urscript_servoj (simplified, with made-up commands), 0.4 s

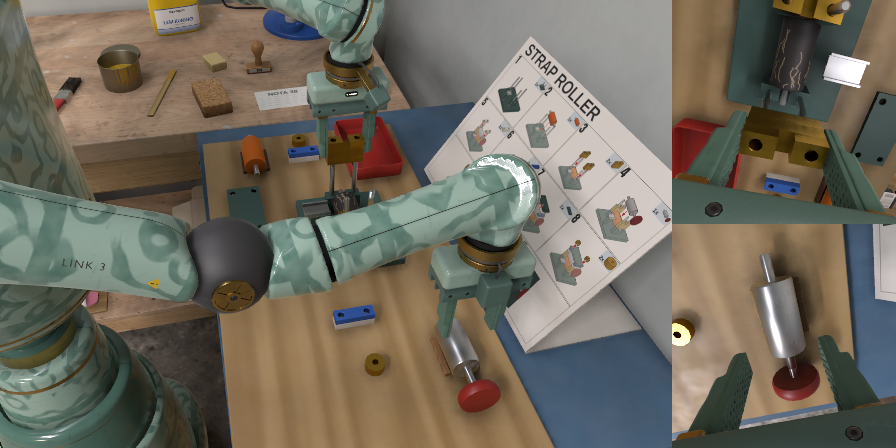R joints 61 0 -6 44 135 127 49, 610 -242 99, 0 -9 -100, 100 -2 0, 54. L joints 81 17 -80 76 114 -113 5, 523 73 160, 1 0 -100, -100 0 -1, 58. Torso joints 421. Base. Camera 330 -609 686, 19 69 -70, 97 -23 3
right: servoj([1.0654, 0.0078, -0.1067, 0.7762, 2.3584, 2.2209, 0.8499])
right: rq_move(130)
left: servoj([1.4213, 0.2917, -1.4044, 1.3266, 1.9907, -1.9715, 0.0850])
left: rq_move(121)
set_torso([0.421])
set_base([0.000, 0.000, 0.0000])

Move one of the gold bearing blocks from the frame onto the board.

right: servoj([1.0699, 0.0103, -0.1129, 0.7811, 2.3531, 2.2414, 0.8388])
left: servoj([1.4722, 0.2951, -1.4044, 1.3370, 2.0591, -2.0151, 0.1180])
left: rq_move(150)
